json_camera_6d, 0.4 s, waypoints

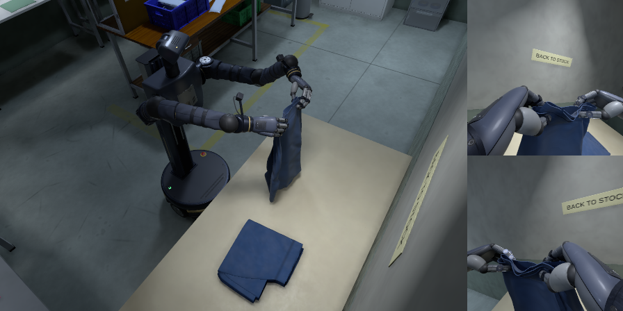R 193 -136 1225, 68 -10 73, 73 18 -66, 1, tips 14 44 122, 20 60 126, 3 58 125, -12 53 122, -27 55 109. L 257 -208 1275, -30 95 -6, -73 -19 66, 0, tips 16 -44 122, 20 -60 126, 4 -58 125, -12 -53 122, -28 -54 109. Base. Camera 2147, -7 -63 -77
{"right": {"position": [0.193, -0.136, 1.225], "rotation": [0.067, -0.978, -0.198, 0.730, 0.183, -0.659], "gripper": 0.001, "thumb": [0.014, 0.044, 0.122], "index": [0.020, 0.060, 0.126], "middle": [0.003, 0.058, 0.125], "ring": [-0.012, 0.053, 0.122], "little": [-0.027, 0.055, 0.109]}, "left": {"position": [0.257, -0.208, 1.275], "rotation": [-0.616, -0.236, -0.752, -0.730, -0.190, 0.657], "gripper": 0.000, "thumb": [0.016, -0.044, 0.122], "index": [0.020, -0.060, 0.126], "middle": [0.004, -0.058, 0.125], "ring": [-0.012, -0.053, 0.122], "little": [-0.028, -0.054, 0.109]}, "base": [0.000, 0.000, 0.000]}

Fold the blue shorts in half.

{"right": {"position": [0.126, -0.143, 1.298], "rotation": [0.059, -0.978, -0.199, 0.730, 0.178, -0.659], "gripper": 0.001, "thumb": [0.019, 0.067, 0.109], "index": [0.020, 0.041, 0.118], "middle": [0.004, 0.050, 0.121], "ring": [-0.012, 0.052, 0.122], "little": [-0.027, 0.055, 0.109]}, "left": {"position": [0.190, -0.213, 1.350], "rotation": [-0.623, -0.237, -0.746, -0.728, -0.175, 0.663], "gripper": 0.000, "thumb": [0.019, -0.069, 0.109], "index": [0.020, -0.041, 0.118], "middle": [0.004, -0.049, 0.121], "ring": [-0.012, -0.053, 0.122], "little": [-0.028, -0.055, 0.109]}, "base": [0.000, 0.000, 0.000]}
